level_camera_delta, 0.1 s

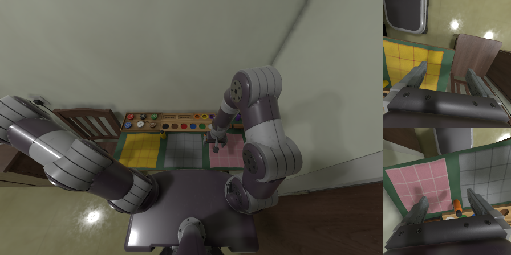R 129 693 315, 0 100 0, -100 0 0, 94. L -497 694 230, 0 100 0, -100 0 0, 94. Base. Head 0 58. Camera 845, 0 85 53, 100 0 0

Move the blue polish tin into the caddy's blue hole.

R500500500500500500500 L502502513501498500497 B500500500
